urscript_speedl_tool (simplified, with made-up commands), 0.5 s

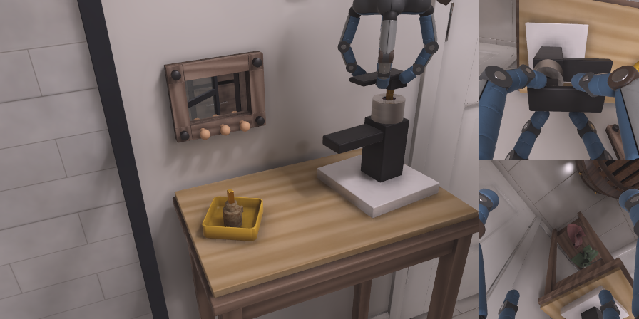R 612 317 769, 0 100 0, -88 0 -48, 195, tips 0 -110 179, 109 0 179, 0 109 179, -109 0 179. L 250 225 737, -1 100 0, -31 0 -95, 52, tips 0 36 178, 37 1 178, -2 -36 178, -37 -2 178. Base. Camera 485, -3 46 89, 100 7 0

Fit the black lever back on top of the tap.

right: speedl(in_tool([0.000, 0.000, 0.000, 0.00, 0.00, 0.00]), a=5)
right: rq_move(0)
right: set_thumb([0.000, 0.000, 0.000])
right: set_index([0.000, 0.000, 0.000])
right: set_middle([0.000, 0.000, 0.000])
right: set_ring([0.000, 0.000, 0.000])
left: speedl(in_tool([-0.001, 0.001, 0.022, 0.00, 0.02, -0.02]), a=5)
left: rq_move(206)
left: set_thumb([0.000, 0.000, 0.000])
left: set_index([0.000, 0.000, 0.000])
left: set_middle([0.000, 0.000, 0.002])
left: set_ring([0.000, 0.000, 0.000])
set_base([0.000, 0.000, 0.000])
